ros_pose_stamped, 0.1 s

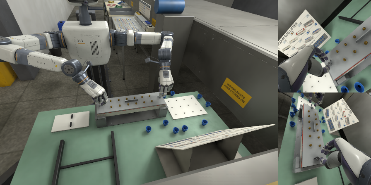R 526 43 155, 2 1 -100, 54 84 2, 17, tips 15 31 124, 24 63 125, 6 64 125, -10 40 66, -21 39 59. L 510 401 155, 0 0 -100, -99 14 0, 21, tips 15 -29 124, 24 -64 125, 6 -65 125, -10 -40 66, -21 -39 60. Base. Camera 1085 97 690, -73 21 -65, 24 97 5
right_pose: {position: {x: 0.5257, y: 0.0432, z: 0.1555}, orientation: {x: 0.281, y: 0.960, z: 0.009, w: 0.009}}
right_gripper: {position: 0.0172}
right_thumb: {thumb_x: 0.0153, thumb_y: 0.0312, thumb_z: 0.1239}
right_index: {index_x: 0.0235, index_y: 0.0631, index_z: 0.1251}
right_middle: {middle_x: 0.0065, middle_y: 0.0638, middle_z: 0.1247}
right_ring: {ring_x: -0.0098, ring_y: 0.0403, ring_z: 0.0655}
right_little: {little_x: -0.0214, little_y: 0.0392, little_z: 0.0591}
left_pose: {position: {x: 0.5102, y: 0.4013, z: 0.1550}, orientation: {x: 0.657, y: -0.754, z: 0.001, w: 0.001}}
left_gripper: {position: 0.0210}
left_thumb: {thumb_x: 0.0152, thumb_y: -0.0288, thumb_z: 0.1243}
left_index: {index_x: 0.0235, index_y: -0.0644, index_z: 0.1249}
left_middle: {middle_x: 0.0062, middle_y: -0.0652, middle_z: 0.1246}
left_ring: {ring_x: -0.0104, ring_y: -0.0403, ring_z: 0.0663}
left_little: {little_x: -0.0209, little_y: -0.0391, little_z: 0.0596}
base: {forward: 0.0000, left: 0.0000, turn_left: 0.000}

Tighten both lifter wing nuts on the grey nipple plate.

right_pose: {position: {x: 0.5183, y: 0.0401, z: 0.1545}, orientation: {x: 0.197, y: 0.980, z: 0.007, w: 0.003}}
right_gripper: {position: 0.0221}
right_thumb: {thumb_x: 0.0153, thumb_y: 0.0283, thumb_z: 0.1243}
right_index: {index_x: 0.0236, index_y: 0.0657, index_z: 0.1250}
right_middle: {middle_x: 0.0065, middle_y: 0.0657, middle_z: 0.1252}
right_ring: {ring_x: -0.0099, ring_y: 0.0404, ring_z: 0.0668}
right_little: {little_x: -0.0214, little_y: 0.0392, little_z: 0.0602}
left_pose: {position: {x: 0.5104, y: 0.4012, z: 0.1551}, orientation: {x: 0.657, y: -0.754, z: 0.001, w: 0.001}}
left_gripper: {position: 0.0218}
left_thumb: {thumb_x: 0.0153, thumb_y: -0.0280, thumb_z: 0.1245}
left_index: {index_x: 0.0237, index_y: -0.0645, index_z: 0.1253}
left_middle: {middle_x: 0.0062, middle_y: -0.0656, middle_z: 0.1247}
left_ring: {ring_x: -0.0108, ring_y: -0.0403, ring_z: 0.0663}
left_little: {little_x: -0.0211, little_y: -0.0394, little_z: 0.0593}
base: {forward: 0.0001, left: 0.0000, turn_left: 0.000}
